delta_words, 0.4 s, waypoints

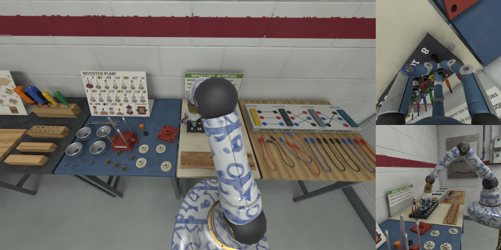R 27 649 564, -4 95 31, -18 -31 93, 9, tips 0 -12 145, 12 6 146, -12 6 146. Base. Camera 727, 0 78 63, 100 0 0

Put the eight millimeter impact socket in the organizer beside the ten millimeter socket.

R down 8 near 1 tipleft 1 close 9t500504498i485496492m515496492 B500500500
